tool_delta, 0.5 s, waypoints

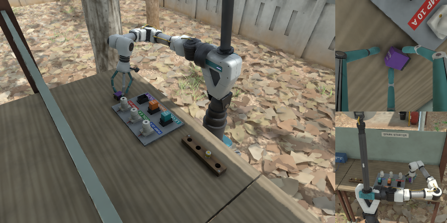R -278 748 1037, -18 97 -18, -68 -26 -69, 60, tips 0 -36 199, 32 18 200, -31 18 200. Base. Camera 775, 0 65 76, 100 -1 0

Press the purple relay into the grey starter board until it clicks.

R500500503500500500483t500510500i490495500m509495500 B500500500
